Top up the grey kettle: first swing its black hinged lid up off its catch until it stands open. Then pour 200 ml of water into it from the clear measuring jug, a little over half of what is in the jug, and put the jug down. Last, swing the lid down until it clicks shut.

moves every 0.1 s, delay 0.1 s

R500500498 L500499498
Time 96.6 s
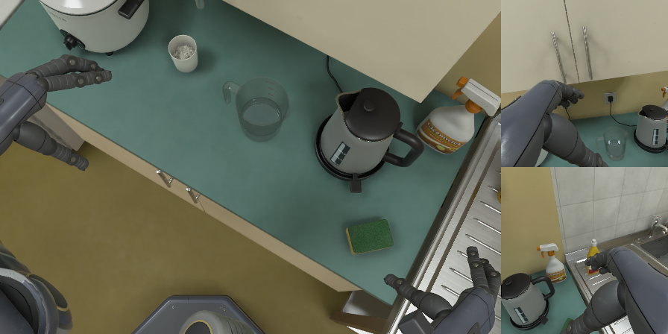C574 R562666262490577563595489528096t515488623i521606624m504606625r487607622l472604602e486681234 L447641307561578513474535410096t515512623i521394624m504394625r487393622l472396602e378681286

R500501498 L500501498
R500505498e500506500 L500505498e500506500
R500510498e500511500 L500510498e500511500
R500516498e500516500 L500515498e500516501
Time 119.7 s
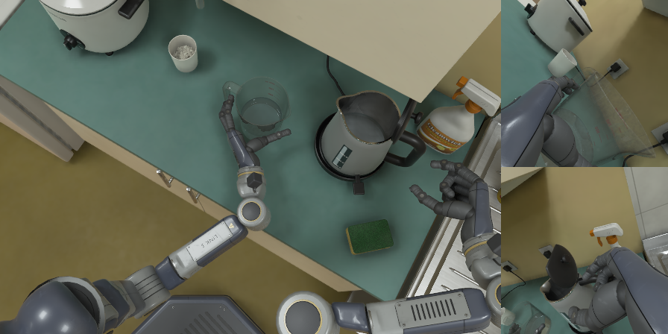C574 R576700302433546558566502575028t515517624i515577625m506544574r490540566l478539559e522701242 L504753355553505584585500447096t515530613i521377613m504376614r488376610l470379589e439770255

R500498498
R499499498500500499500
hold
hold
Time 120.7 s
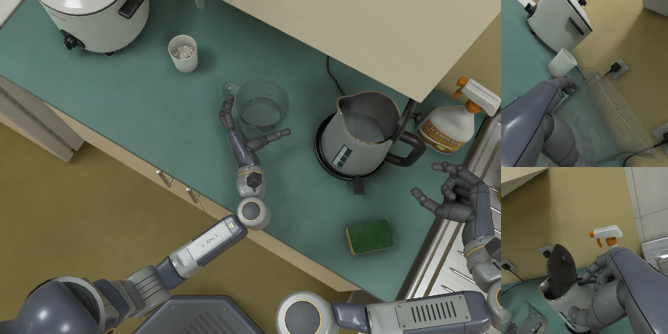C574 R576699301434547558566500575028t515517624i515577625m506544574r490540566l478539559e521701242 L504753355553505584585500447096t515530613i521377613m504376614r488376610l470379589e439770255

L500499499
hold
Lt500496503i500506504m500505504r500505504l501505505
hold
Li500505504m500505504r500505504l501505505
Lt500498501i500504503m500505504r500506504l501505504
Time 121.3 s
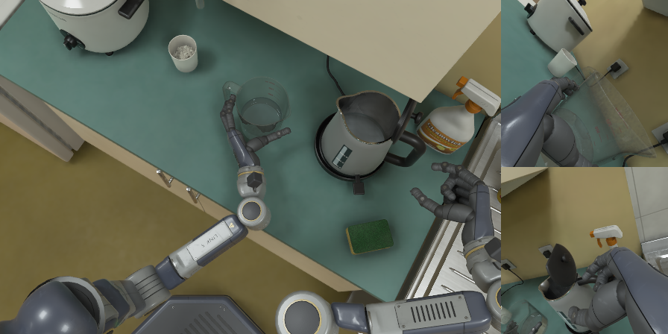C574 R576699301434547558566500575028t515517624i515577625m506544574r490540566l478539559e521701242 L504753355553505584585500447096t515526615i521382616m504381618r488380614l471384593e439770255

Li500505503m500505503r500506504l500505504
Lt500498501i500506503m500506503r500506503l500505504
Lt500496502i500505503m500506503r500506503l500505504
Lt500495503m500505503r500505503
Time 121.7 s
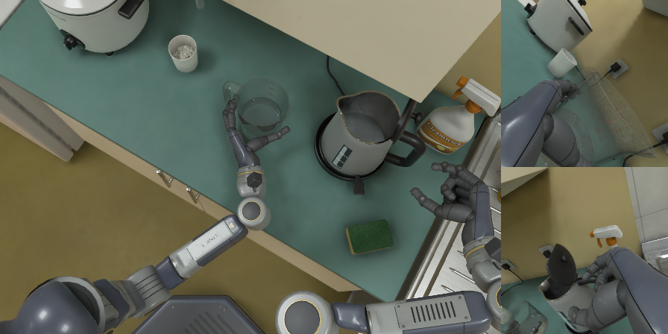C574 R576699301434547558566500575028t515517624i515577625m506544574r490540566l478539559e521701242 L504753355553505584585500447096t515523617i521388620m504387622r488387618l472390598e439770255

Lt500495503i500504503m500505503r500504502l500507504
Li500505503m500505502r500504502l500506504
Lt500501499i500501500m500505501r500505501l500503502
Lm500505501
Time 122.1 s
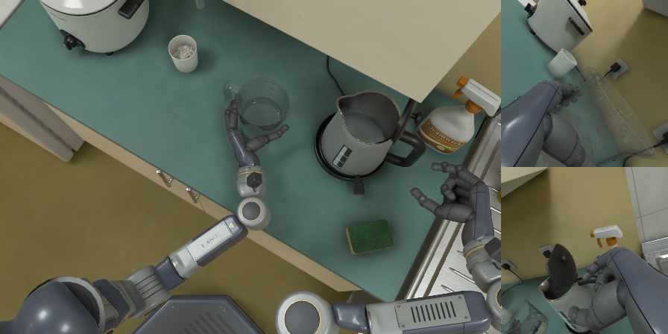C574 R576699301434547558566500575028t515517624i515577625m506544574r490540566l478539559e521701242 L504753355553505584585500447096t515521619i521389622m504394625r488393621l472398603e439770255

Lm500505500r500505500l500501501
Li500500499m500505500r500505500l500503502
Lt500497501i500502501m500499500
Lt500489504i500509503m500501500
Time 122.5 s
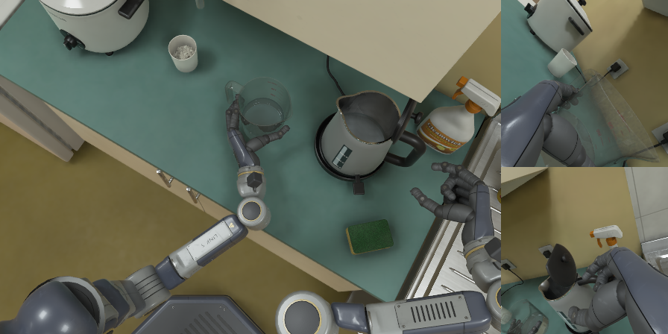C574 R576699301434547558566500575028t515517624i515577625m506544574r490540566l478539559e521701242 L504753355553505584585500447096t515523617i521390622m504398625r488399621l472400605e439770255

Lt500480506i499513504m500504500r500503501
L499499499t500474507i499516505m500508501r500505501
Lt500476505m500510501
Lt500477505
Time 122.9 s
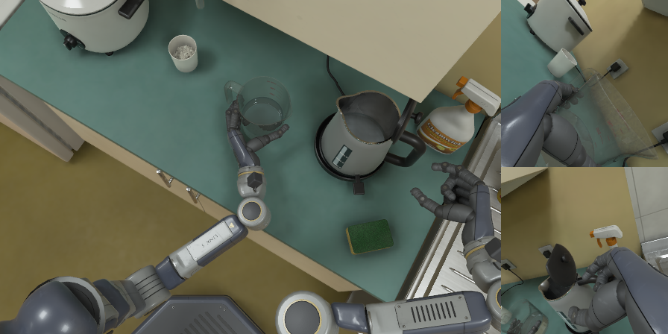C574 R576699301434547558566500575028t515517624i515577625m506544574r490540566l478539559e521701242 L504753355553505584585501447096t515519619i521392623m504397625r488398621l472402606e439770255

Lm500509501
Lt500478505
hold
L500499500
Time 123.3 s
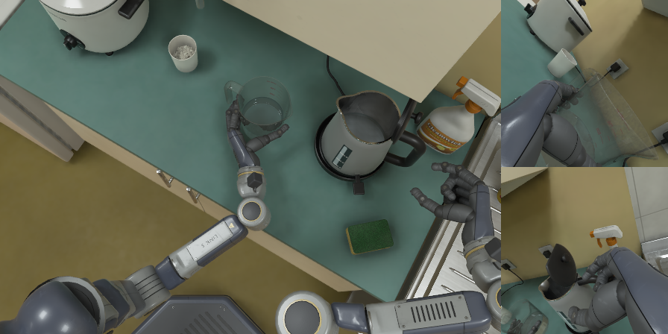C574 R576699301434547558566500575028t515517624i515577625m506544574r490540566l478539559e521701242 L504753355553505584585501447096t515520619i521392623m504397626r488399621l472402606e439770255

hold
L500499501
L500499501
L501499501
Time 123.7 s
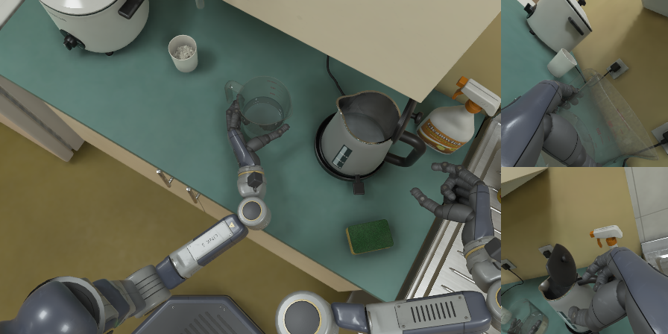C574 R576699301434547558566500575028t515517624i515577625m506544574r490540566l478539559e521701242 L504753356553505585585501447096t515520619i521392623m504398626r488399621l472402606e439770255

hold
L501499500
hold
L500499500t499478504i500515504
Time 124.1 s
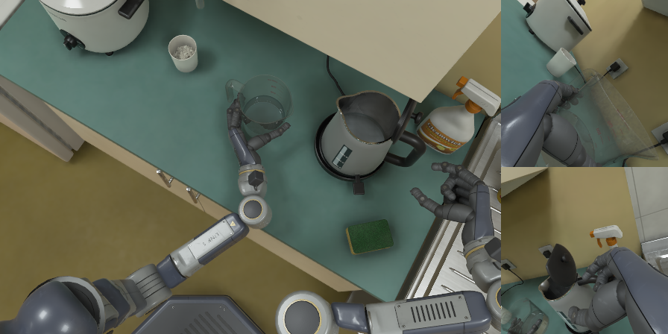C574 R576699301434547558566500575028t515517624i515577625m506544574r490540566l478539559e521701242 L505753356553505585585501447096t515520619i521392623m504398626r488399621l472402606e440770256

L500499500
hold
hold
Lt499480504i500513504m500510501r500507501
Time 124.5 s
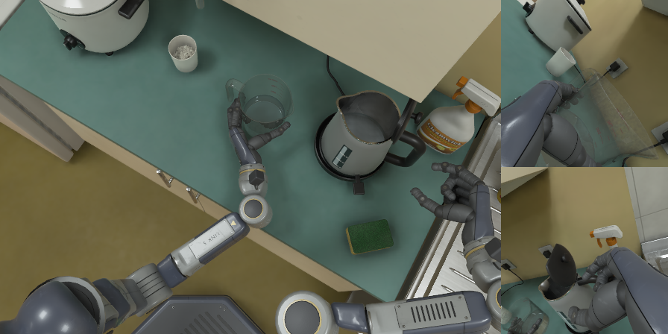C574 R576699301434547558566500575028t515517624i515577625m506544574r490540566l478539559e521701242 L505753356553505584585501447096t515519620i521393624m504397626r488398621l472402606e440770256

hold
hold
Lt498482503i500518505m500511501
L500497499
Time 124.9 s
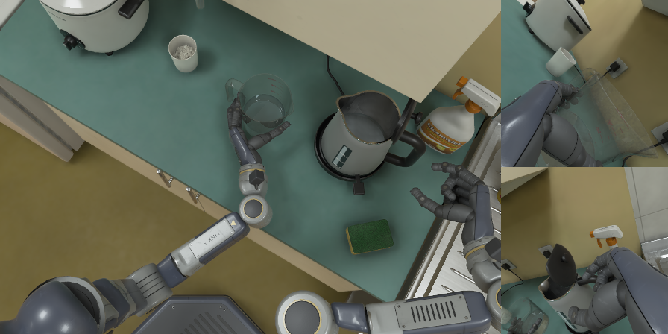C574 R576699301434547558566500575028t515517624i515577625m506544574r490540566l478539559e521701242 L505753356553505584585501447096t515518620i521391623m504396626r488398621l472402606e440770256

L500493499
L499488499t498482503i500515504r501508502
L499482499
R499498498 L500478499
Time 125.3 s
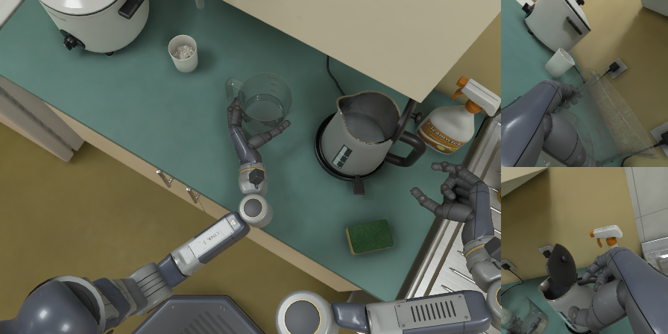C574 R576699302434547558566500575028t515517624i515577625m506544574r490540566l478539559e521701242 L505750357553506584585500447096t514518620i521393623m504396626r487398621l472402605e441770256

L501477500
L502478503501501502500e509498504
L504477506503502504500t498483503i501514504m501512501r501507501l500501500
L508475509504502505500
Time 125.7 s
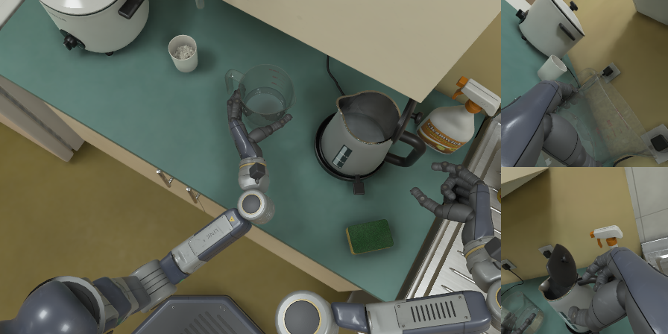C574 R576699301434547558566500575028t515517624i515577625m506544574r490540566l478539559e521701242 L506741358554506584584503446096t514518620i521393623m504396626r488398621l472402605e444769258

L510473513504502508500
L513472511505502510500
L514473505507502512500t498483503i500513504m500511501r500507501l499498499
L514475499507501513500
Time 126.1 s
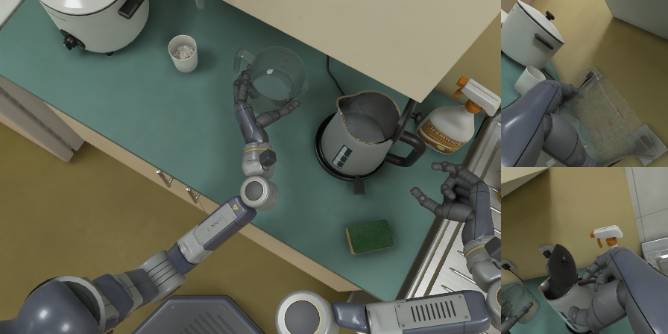C574 R576699302434547558566500575028t515517624i515577625m506544574r490540566l478539559e521701242 L511730363556507583581517444096t514520620i521394624m504397626r488399622l472403606e449766264

L512476494507500512500
L512479491507500511500m501509500
L511482492506500511500
L510485494505500510500
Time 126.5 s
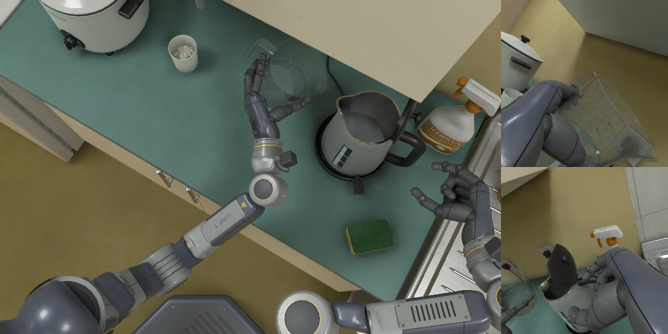C574 R576699301434547558566500575028t515517624i515577625m506544574r490540566l478539559e521701242 L517721361555509583575538446096t514521619i521393624m504398626r487400622l472403606e452764267

L508487494505500508500
L507489494504500507500
L507489494504500507500
L508489494505500508500
